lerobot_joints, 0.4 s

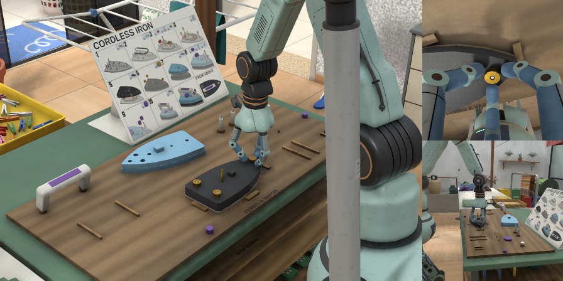R joints 17 20 126 4 27 118, 356 -113 61, 0 0 -100, -75 -66 0, 26, tips 0 -21 146, 18 10 146, -18 11 147. Torso joints 281. Base. Camera -476 990 912, 57 -65 -50, -75 -66 0
{"j1.pos": 16.7, "j2.pos": 19.8, "j3.pos": 125.8, "j4.pos": 4.5, "j5.pos": 26.9, "j6.pos": 118.0, "grip.pos": 18, "thumb_x.pos": 0.0, "thumb_y.pos": -21.0, "thumb_z.pos": 146.3, "index_x.pos": 18.1, "index_y.pos": 10.3, "index_z.pos": 146.2, "middle_x.pos": -18.4, "middle_y.pos": 10.8, "middle_z.pos": 146.6, "t1.pos": 280.8, "forward.pos": 0.0, "left.pos": 0.0, "turn_left.pos": 0.0}

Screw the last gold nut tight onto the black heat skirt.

{"j1.pos": 16.8, "j2.pos": 19.8, "j3.pos": 125.9, "j4.pos": 5.0, "j5.pos": 26.8, "j6.pos": 68.0, "grip.pos": 18, "thumb_x.pos": 0.0, "thumb_y.pos": -20.3, "thumb_z.pos": 146.3, "index_x.pos": 18.1, "index_y.pos": 10.0, "index_z.pos": 146.1, "middle_x.pos": -18.8, "middle_y.pos": 10.9, "middle_z.pos": 146.7, "t1.pos": 280.8, "forward.pos": 0.0, "left.pos": 0.0, "turn_left.pos": 0.0}
